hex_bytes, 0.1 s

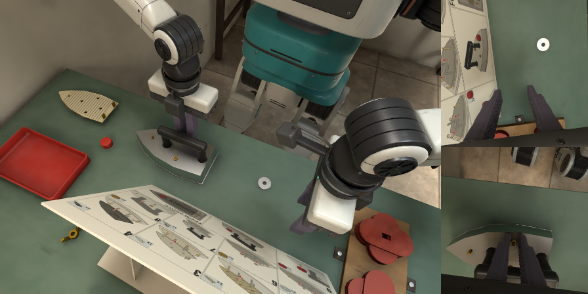R -59 525 347, -1 100 -3, 90 0 -43, 15. L 167 466 141, -1 100 0, 40 0 92, 46. Base. Camera 580, 3 86 52, 100 -4 0

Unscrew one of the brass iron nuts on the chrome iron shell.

80480680081180097BF10800800800800800800A47800800800
